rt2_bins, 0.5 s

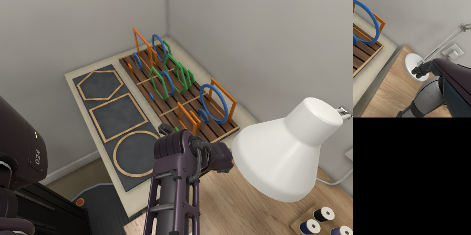R 488 -190 1074, 0 0 -100, 100 0 0, 81, tips 13 -11 103, 20 89 104, 5 90 105, -9 33 56, -18 32 50. Base. Camera 327 -345 1567, 24 53 -82, 91 -42 -1

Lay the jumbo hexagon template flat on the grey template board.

0 127 128 157 128 128 128 0 128 128 128 128 128 128 128 128 128 128 129 127 128 128 128 128 128 128
